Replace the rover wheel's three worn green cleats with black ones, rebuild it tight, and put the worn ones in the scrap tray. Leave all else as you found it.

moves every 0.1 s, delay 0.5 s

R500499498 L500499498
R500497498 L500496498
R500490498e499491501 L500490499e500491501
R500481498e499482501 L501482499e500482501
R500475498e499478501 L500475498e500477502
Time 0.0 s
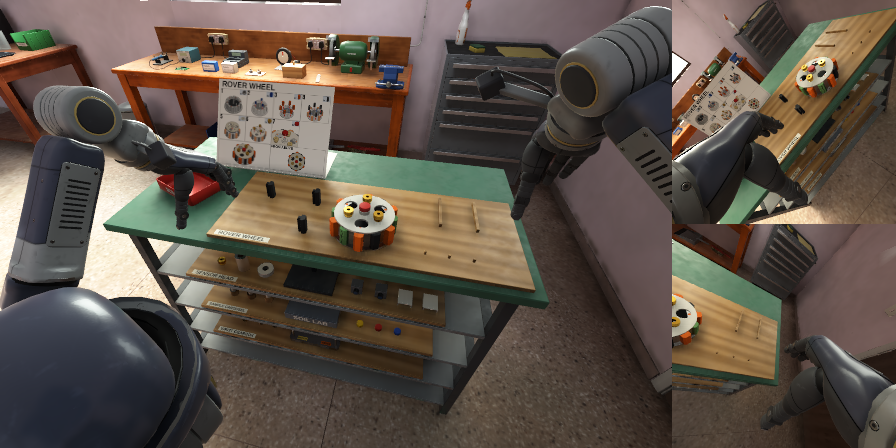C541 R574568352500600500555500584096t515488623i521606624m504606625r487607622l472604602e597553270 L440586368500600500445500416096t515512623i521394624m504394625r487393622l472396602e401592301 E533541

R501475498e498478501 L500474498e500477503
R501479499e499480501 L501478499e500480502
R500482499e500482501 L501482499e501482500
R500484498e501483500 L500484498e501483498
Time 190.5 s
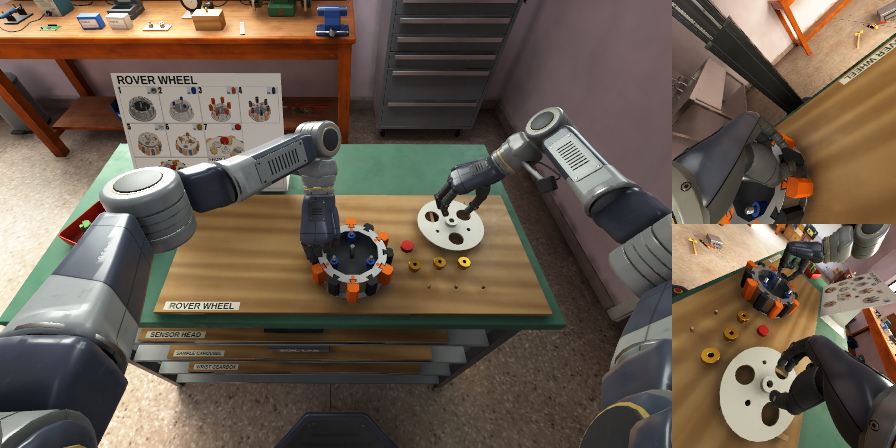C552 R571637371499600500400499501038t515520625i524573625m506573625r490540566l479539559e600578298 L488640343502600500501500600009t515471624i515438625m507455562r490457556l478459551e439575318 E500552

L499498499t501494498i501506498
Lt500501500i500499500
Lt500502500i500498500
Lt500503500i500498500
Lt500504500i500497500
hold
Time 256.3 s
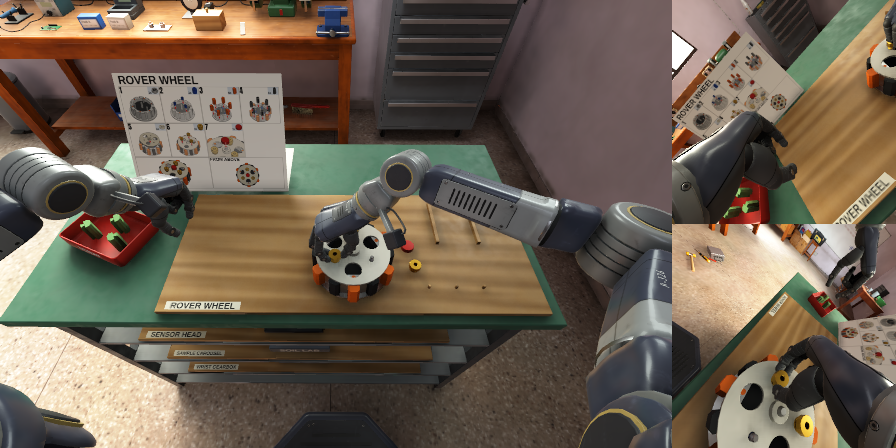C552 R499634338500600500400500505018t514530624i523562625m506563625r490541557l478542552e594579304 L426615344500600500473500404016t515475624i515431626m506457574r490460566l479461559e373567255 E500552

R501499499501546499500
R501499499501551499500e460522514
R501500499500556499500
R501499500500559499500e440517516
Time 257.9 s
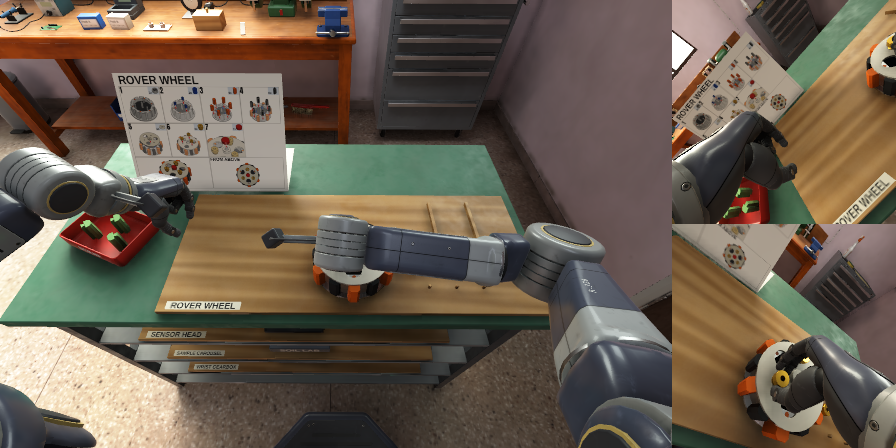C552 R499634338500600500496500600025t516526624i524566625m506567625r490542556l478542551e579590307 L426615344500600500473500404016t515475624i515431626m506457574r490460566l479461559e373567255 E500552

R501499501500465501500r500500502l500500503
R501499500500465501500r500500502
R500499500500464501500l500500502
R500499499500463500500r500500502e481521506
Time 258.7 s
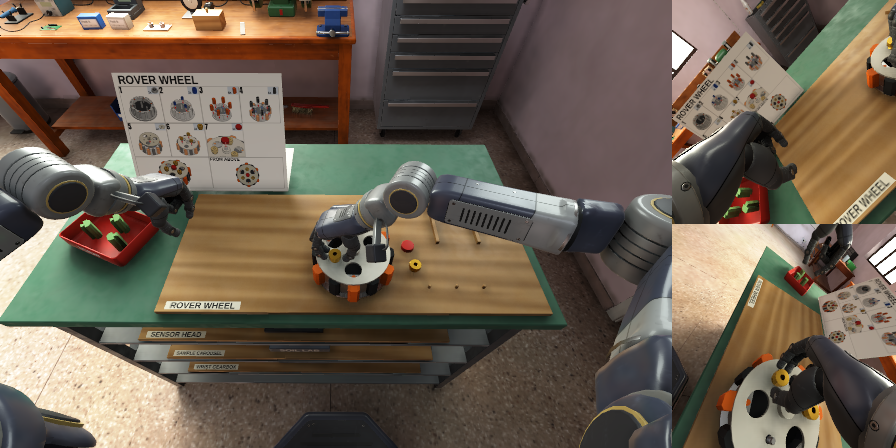C552 R500634338500600500402500522029t516525624i524569625m506569625r490540563l478540558e596575304 L426614344500600500473500404016t515475624i515431626m506457574r490460566l479461559e373567255 E500552

R500499499500442500500t499504500i500496500m500495500
R501499499501444500500i500496500e442481517
R501499499501461499500i500496500m500495500
R501499499501483499500t500499500i500496500m500496500
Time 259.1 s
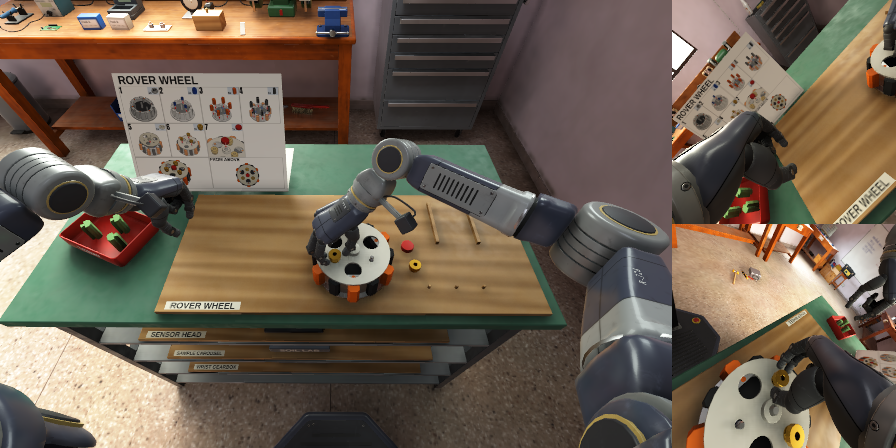C552 R500634338500600500410500457029t516525624i524569625m506569625r490540565l478540559e584582309 L426615344500600500473500404016t515475624i515431626m506457574r490460566l479461559e373567255 E500552

R502500499501514499500t500501500i499500500m500499500
R502500500501542499500t500508498i499498499m500498499r500500499l500500499
R503500500500556500500t501515496i499495498m500495497r500500497l500500497e553515486
R502499499500559500500t502519495i499492498m500491496
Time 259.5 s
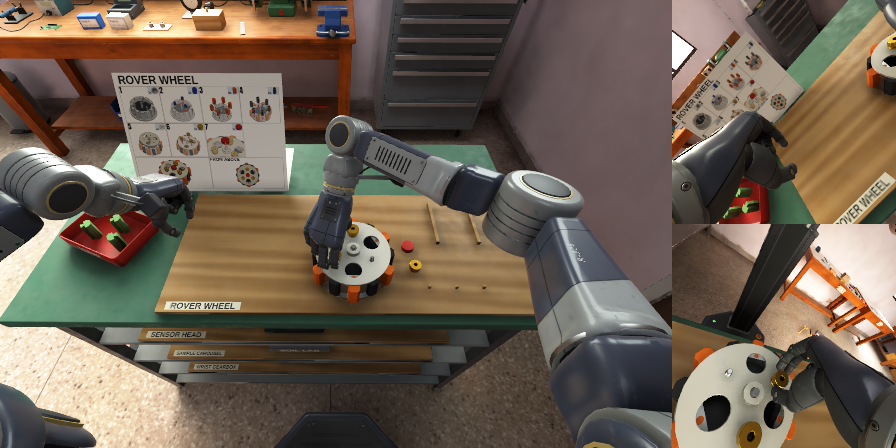C552 R500634338499600499475499403024t515526624i524566625m506565625r490540566l479539560e561575317 L426615344500600500473500404016t515475624i515431626m506457574r490460566l479461559e373567255 E500552

R501499499500559500500t503519494i499491497m499489495r500500497l501500497e553512476
R501499499501557500500t504519494m499488495r500500497l501501497
R501499499501552500500i499491497
R501499499500547501500r500500497l500500498e528497483
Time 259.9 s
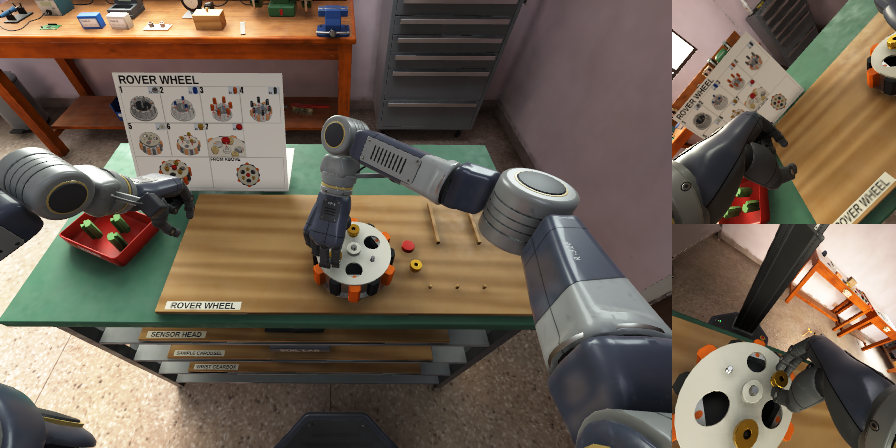C552 R500634338500600500460500408022t515527624i523564625m506563625r490540566l479539559e565577316 L426615344500600500473500404016t515475624i515431626m506457574r490460566l479461559e374567255 E500552

R501499499500543501500r500500497l500500498e521496487
R501499499501541500500
R501499498501539500500e504505495
R501499498501538500500r499501498l500501499
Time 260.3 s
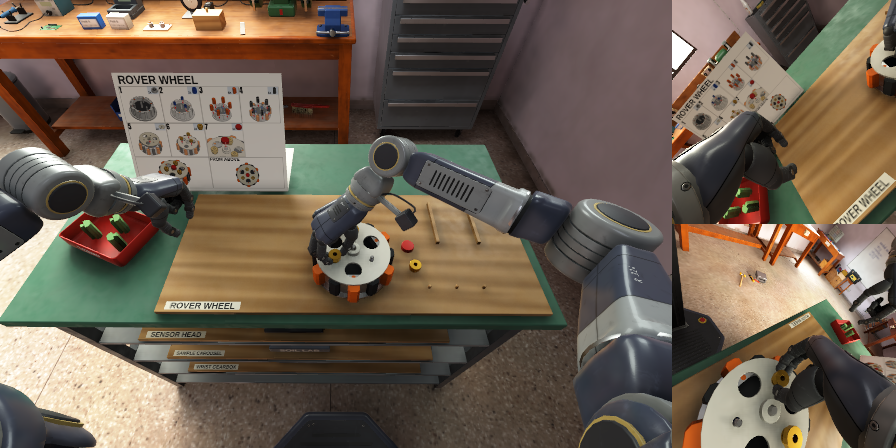C552 R499634338501600500404501472018t514530624i523562625m506563625r491540562l479539556e587582307 L426615344500600500473500404016t515475624i515431626m506457574r490460566l479461559e373567255 E500552

R501499498500541500500
R501499498501545500500
R501499499501549500500r500502499l500501499
R500499499501554500500e454519515
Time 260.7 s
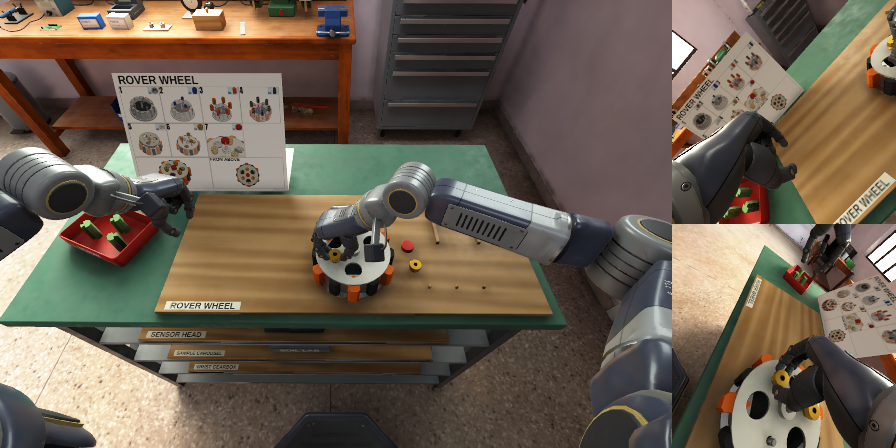C552 R499634338500600499407501537018t515530624i524562625m506563625r491540558l479540553e596581301 L426615344500600500473500404016t515475624i515431626m506457574r490460566l479461559e373567255 E500552

R500499499501558499500
R500499499501559499500e439514514
R501498499501549499500t501511497i499495498m500493497
R501498499501525499500t500502500i500499500m500499500
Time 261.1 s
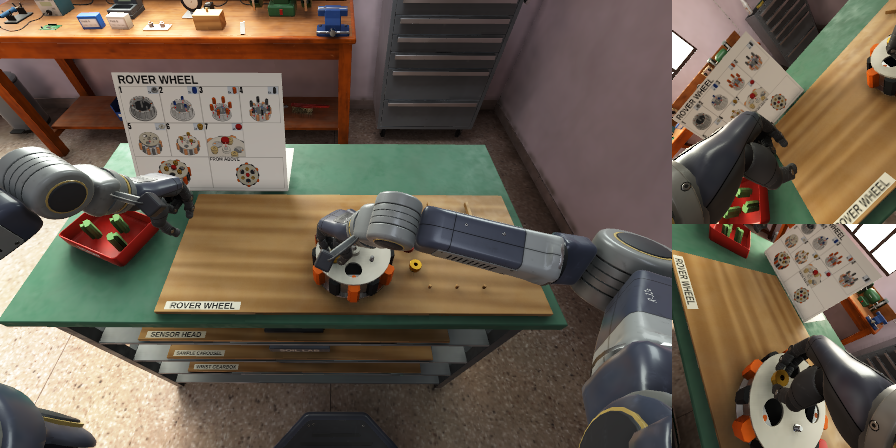C552 R500634338500600499446501584018t515530624i524563625m506563625r490541557l479541552e592589301 L426614344500600500473500404016t515475624i515431626m506457574r490460566l479461559e373567255 E500552

R501499499500496500500t500499500i500501500m500501500
R501499499500467500500t500498500i500503500m500502500e533491498
R501499499500449500500t500497500i500504500m500503500
R502499499500443500500i500503500m500503500e558483487
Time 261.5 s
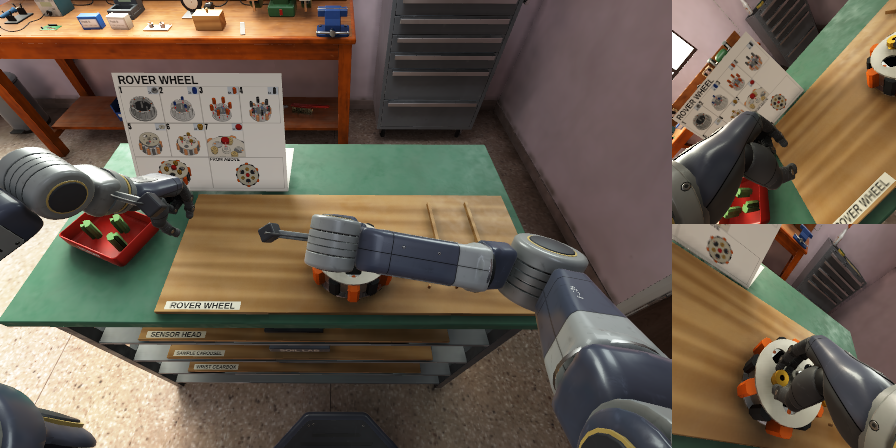C552 R499634338499600500528501596018t515530624i524563625m506563625r490543556l478542551e569597307 L426614344500600500473500404016t515475624i515431626m506457574r490460566l479461559e373567255 E500552

R501499498500443501500
R500499498500448501500i500501500m500502500r500498503l500499504e543478487
R500499499500452501500i500501500r500498506l500499503
R501499500500456501500i500501500r500500505l501498506
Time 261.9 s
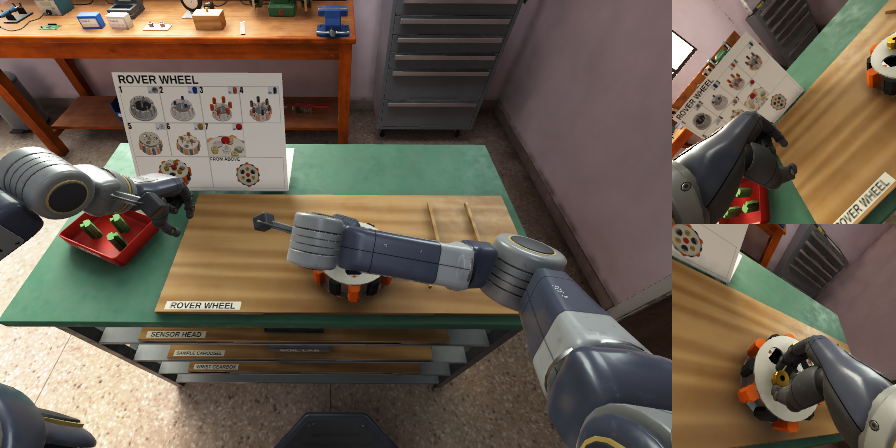C552 R500634338500600500527500596022t516527624i524564625m506565625r490543556l478542551e570597307 L426614344500600500473500404016t515475624i515431626m506457574r490460566l479461559e374567255 E500552

R501499500500460501500r500500503
R501498500500462502500i500501500r500500502l500500503e503480506
R501498500500462502500r500500502l500500502
R500499500500462501500r500500502l500500502
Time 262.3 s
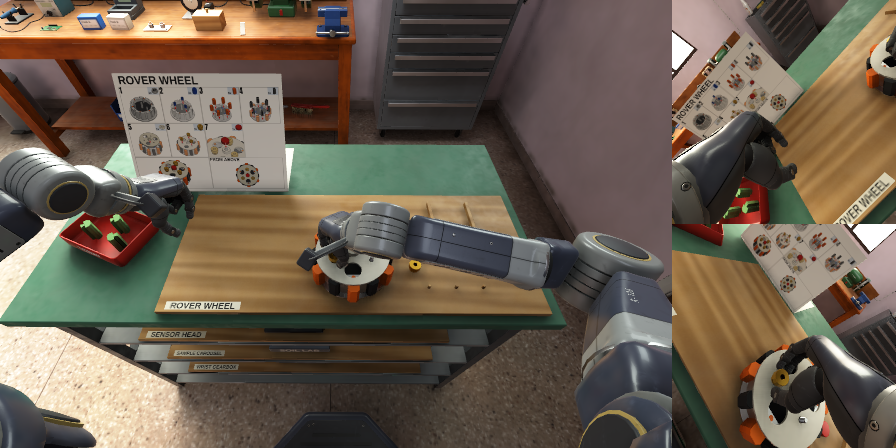C552 R499634338501600499447501585027t515525624i524567625m506568625r490542557l478541552e591589301 L426615344500600500473500404016t515475624i515431626m506457574r490460566l479461559e373567255 E500552

R499499499500461501500r500500502
R500499499500456500500e473503516
R501500499500449500500r500499501
R500500500500445500500r500499501e453493525
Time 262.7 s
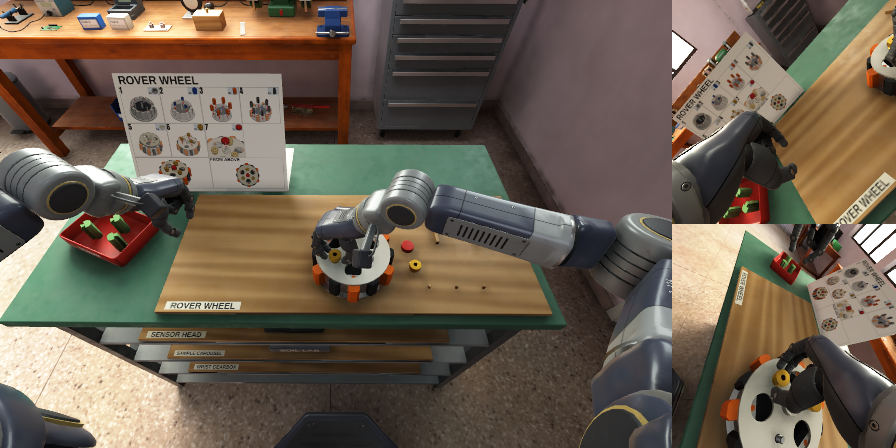C552 R500634338501600499407501537028t515525624i524568625m506568625r490541562l479539558e597579302 L426615344500600500473500404016t515475624i515431626m506457574r490460566l479461559e373567255 E500552

R500500499500443500500i500501500m501499500
R500499499500442500500t500504500i500497500m501495500e441484521
R500499499500442500500
R501498499501457500500t500504500m500495500
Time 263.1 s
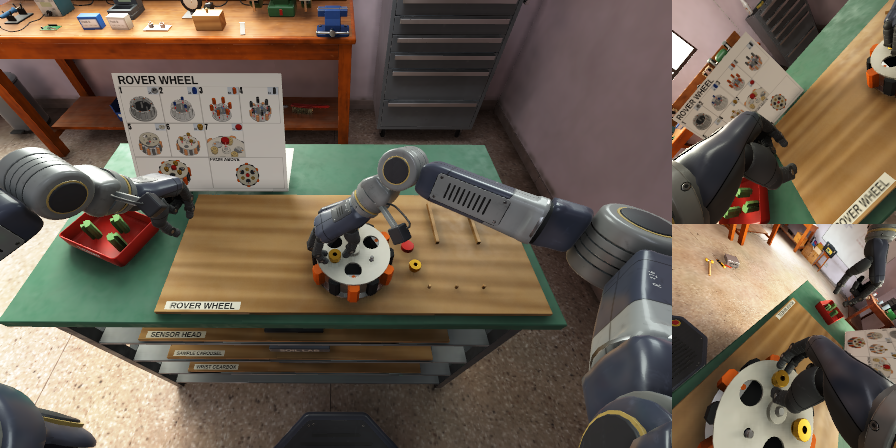C552 R500634338501600500403501477029t515525624i524569625m506569625r490541565l479539559e589580306 L426615344500600500473500404016t515475624i515431626m506457574r490460566l479461559e373567255 E500552

R501499499501481499500t499499500i500497501m500496500
Ri500497501
Ri500496500m500499500
R502500499500500500500t500506499i499498499m500497499
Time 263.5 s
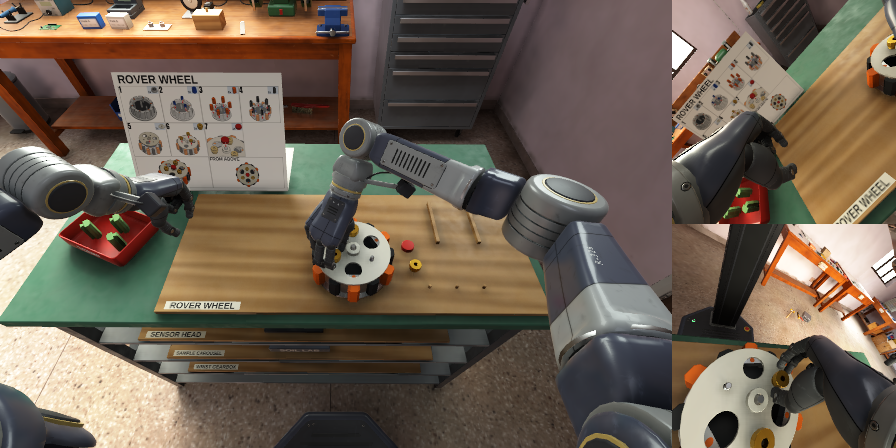C552 R499634338500600499454499411027t515526624i524569625m507567625r490540566l479539559e567576316 L426614344500600500473500404016t515475624i515431626m506457574r490460566l479461559e373567255 E500552

Rt501511498i499497499m499495498r500501498l500500498
Rt501513497i499496498m499494497r500500497l501500497
R502500499501515500500t501513496i499495498m499493497e514501499
R502500499501539500500t501513497i499494498r500500497l501501497
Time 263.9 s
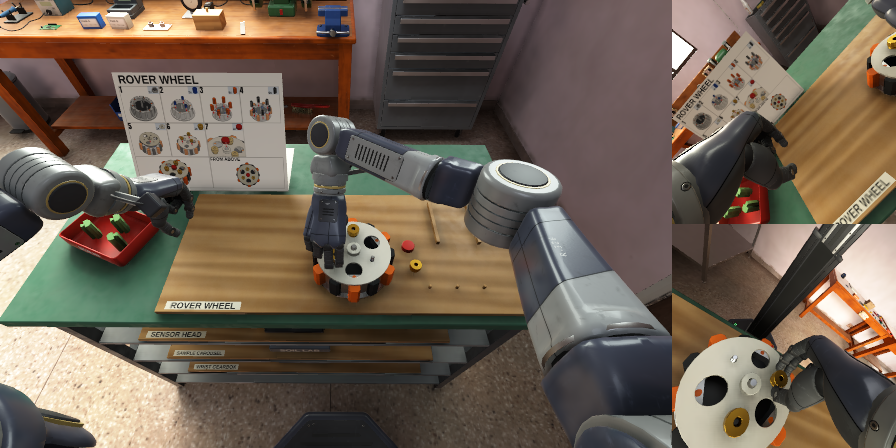C552 R499634338500600500491500400022t515526624i524565626m507562626r490540566l479539559e556573318 L426615344500600500473500404016t515475624i515431626m506457574r490460566l479461559e374567255 E500552

R503500499500554500500t501511498r500500497e553513487
R503500499500559500500t502512497l500500498
R502500499500559500500r500500497l500500498e554512477
R502500499500558501500t503513496m500491497l500500498
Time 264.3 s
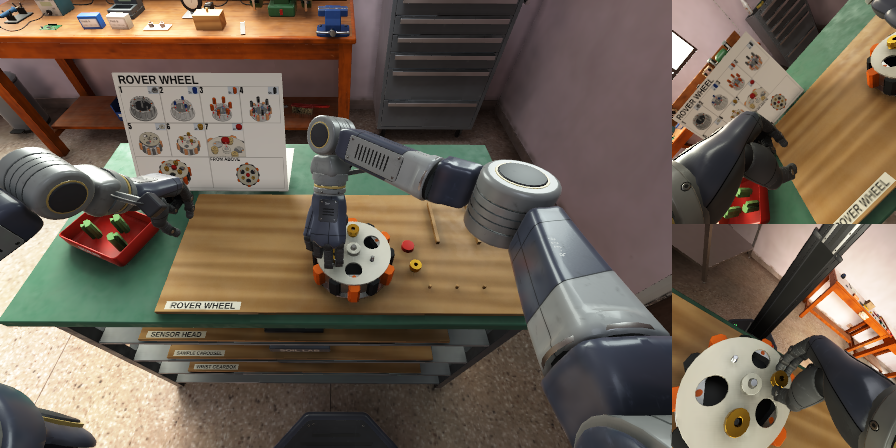C552 R500634338500600499491499400019t515528624i523563625m506562625r490540564l479539558e556574318 L426615344500600500473500404016t515475624i515431626m506457574r490460566l479461559e374567255 E500552

R502500499500553501500m500492497r500501497l500501498e541501477
R502499499500546501500t503512497l500501498
R502499499500541500500
R502500498500539500500t502511497r499501499l500501499e513496492
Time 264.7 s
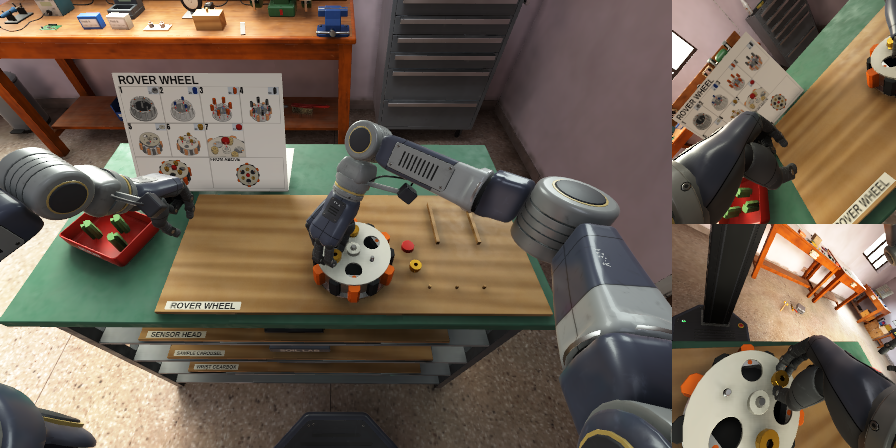C552 R500634338501600500428501431018t513529624i523563625m506562625r490540561l479540555e576578313 L426615344500600500473500404016t515475624i515431626m506457574r490460566l479461559e373567255 E500552

R502500498500537500500
R502500498500536500500
R501500498501537500500r500502499
R501500498501541500500
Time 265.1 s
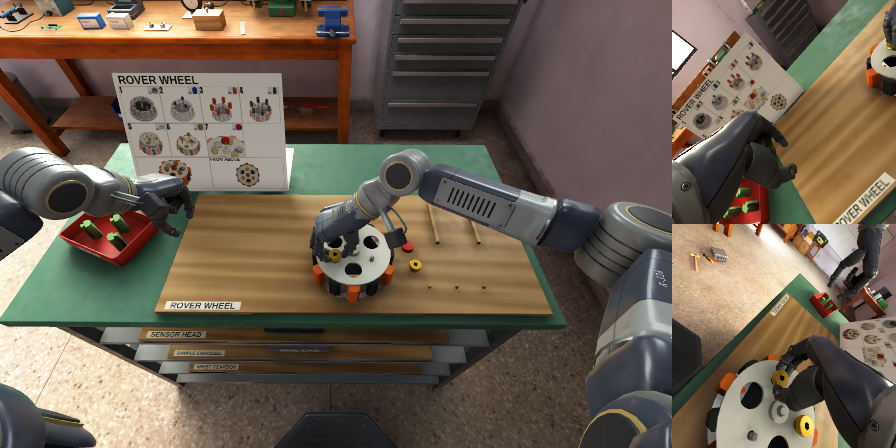C552 R500634338500600500400500503018t514530624i523564625m506562625r491541557l479541552e594579304 L426615344500600500473500404016t515475624i515431626m506457574r490460566l479461559e373567255 E500552

R501500498500546500500
R501500499500551500500
R501500499500556499500e450521516
R501499499501559499500
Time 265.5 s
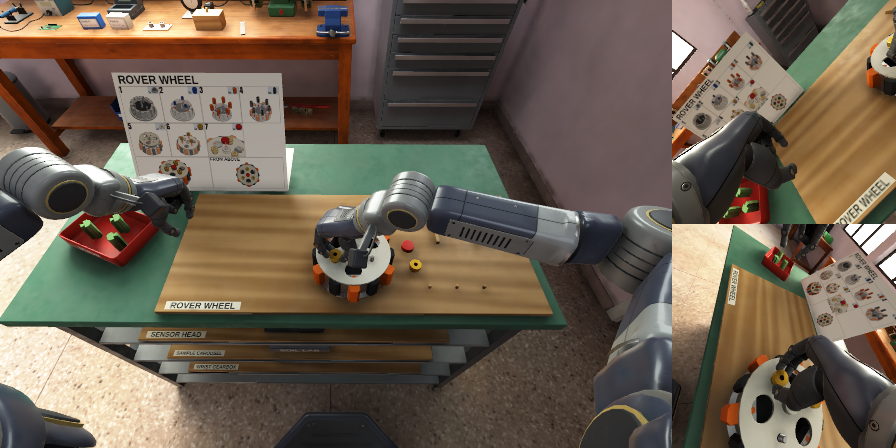C552 R500634338500600499417501556018t515530624i523564625m506562625r490542557l478542551e597578302 L426615344500600500473500404016t515475624i515431626m506457574r490460566l479461559e373567255 E500552

R501499499501558499500t500510498m500493498e439515512
R501499498500540499500t500505499i500498499m500497499
R501499498500514499500t500501500i500501500m500501500
R501500499500484500500t501499500i500502500m500502500
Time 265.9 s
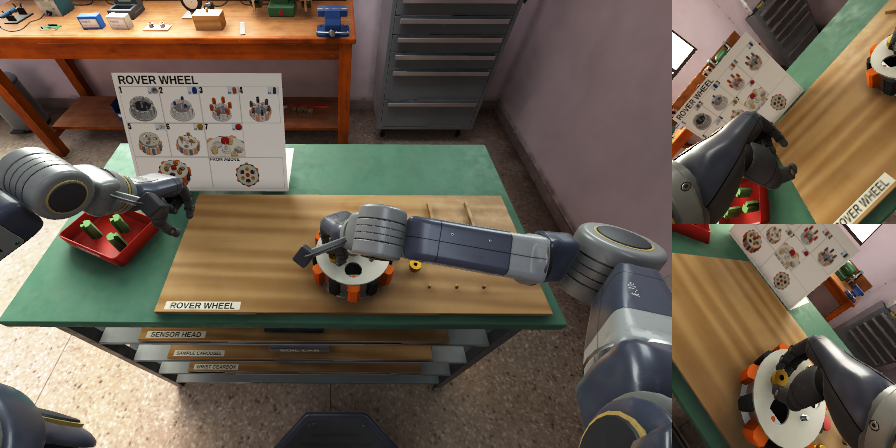C552 R500634338499600499471500596018t515529624i523564625m506562625r490543556l478542551e587589304 L426614344500600500473500404016t515475624i515431626m506457574r490460566l479461559e373567255 E500552

R501500499501458500500t501497499i500503500m500503499e542488495
R502499499501446500500t500497500i500504500m500504500
R501499498500443500500t500497500e555480486
R500499499500446500500t500499500i500501500m500504500r500499501l500499501
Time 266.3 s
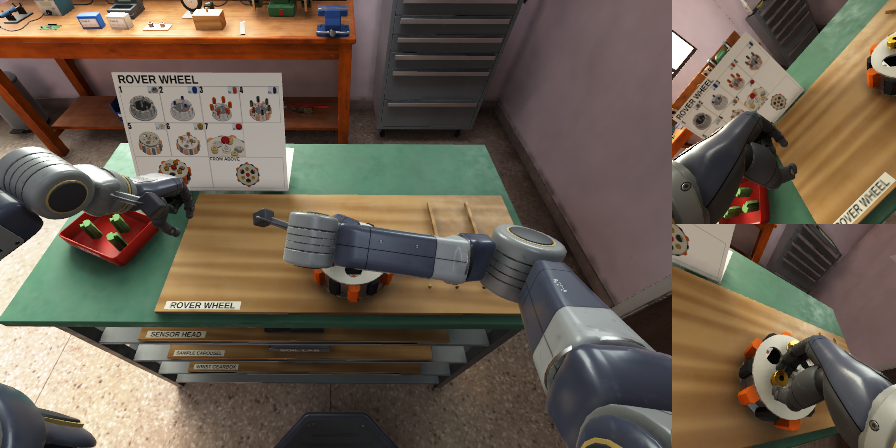C552 R500634338499600500546500589019t514528624i523563625m506562625r490543556l478542551e565595309 L426614344500600500473500404016t515475624i515431626m506457574r490460566l479461559e374567255 E500552

R501499499500450501500r500500503l500500503e536475489
R501499499500454501500i500500501r500498506l500498505
R501499500500459501500i500501500r500499503l500499503
R501499500499463501500r500497504l501498504
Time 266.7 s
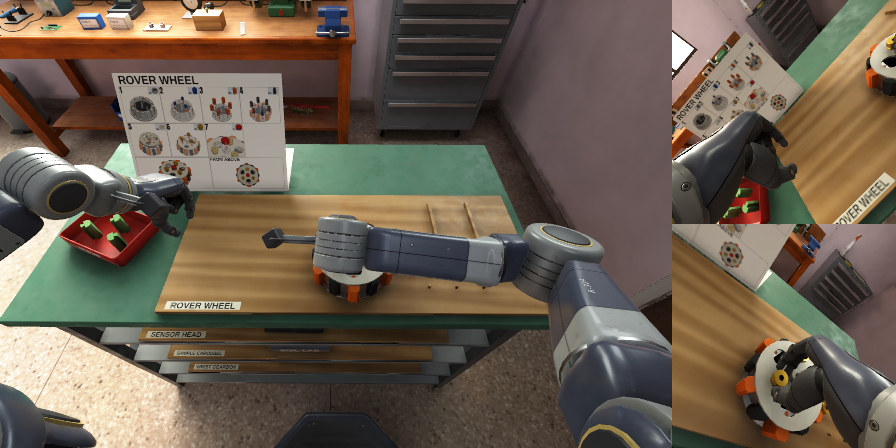C552 R500634338500600500498500600025t515526624i523567625m506565625r490543556l478542551e579591307 L426615344500600500473500404016t515475624i515431626m506457574r490460566l479461559e373567255 E500552

R501499500500464501500r500498504e500484505
R500498500500464501500l501499503
R500498500500464501500
R499499500500463501500r500501501l500500501e482522505
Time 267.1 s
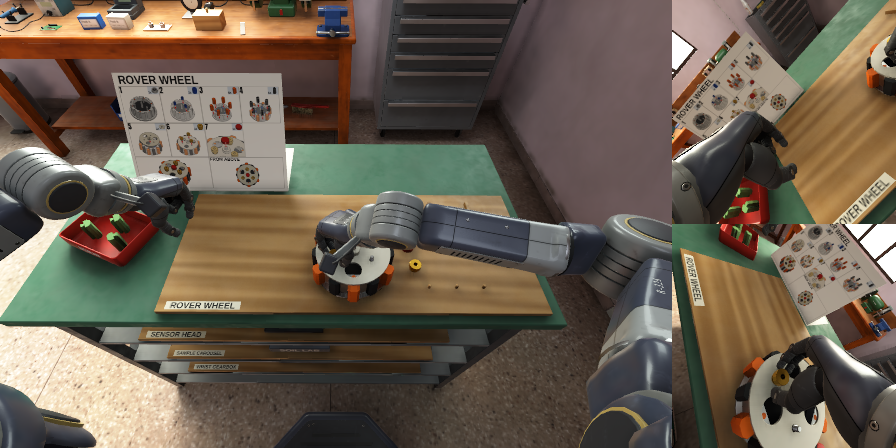C552 R500634338501600500429501570029t515525624i523568625m506569625r490542559l478541554e595581302 L426615344500600500473500404016t515475624i515431626m506457574r490460566l479461559e373567255 E500552

R500500499500457500500r500501501l500500501e470525510
R501500499500448500500
R500500499500443500500r500500501
R500499499500442500500t500501500i500499500m501498500e445485526
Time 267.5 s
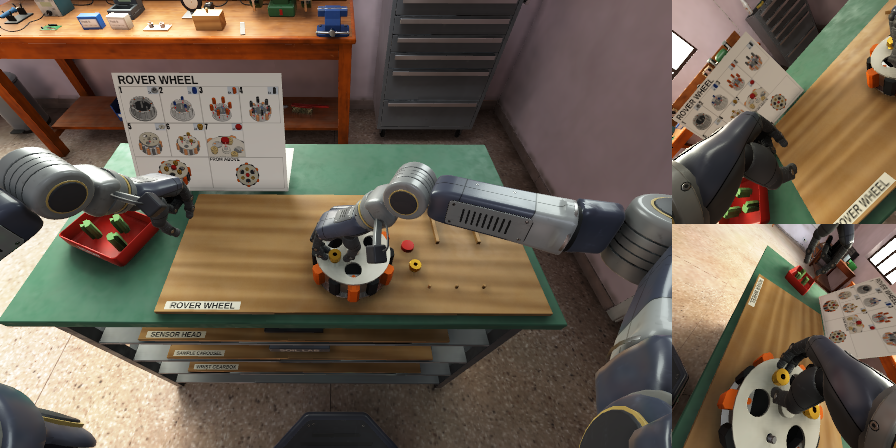C552 R500634338501600500402501522029t515525624i523569625m506569625r490539564l479539558e596574304 L426614344500600500473500404016t515475624i515431626m506457574r490460566l479461559e373567255 E500552

R500499499500442499500t500503500i500496500m501496500
R501499499501444499500m500496500e442480517
R501499499500461500500i500496500m500496500
R501499500500484499500t500498500i500496500m500496500
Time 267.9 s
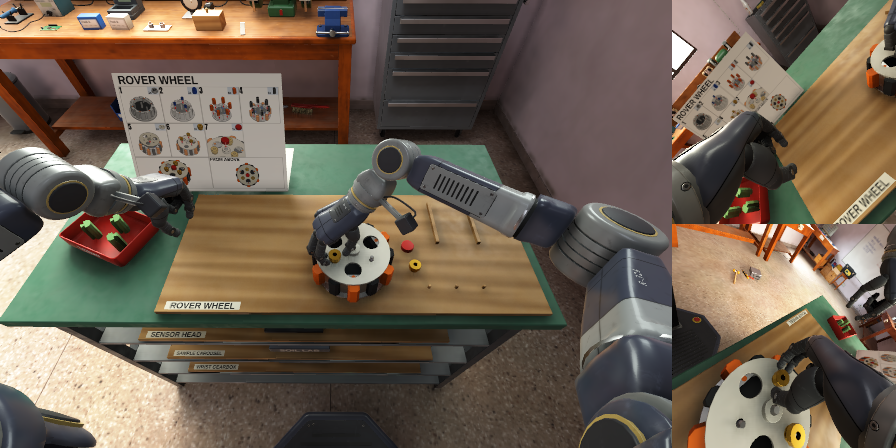C552 R500634338500600500410500457029t515525624i523569625m506569625r490540565l479539559e584582308 L426615344500600500473500404016t515475624i515431626m506457574r490460566l479461559e373567255 E500552

R502500499501514499500i500496500m500496500
R503500499501542499500t500501500i500501500m499500500e540512492
R503500500501556500500t500507499i500499499m500498499r500500499l500500499
R502499500501559500500t500512498i499497499m500496498r500500497l501500497e556514480
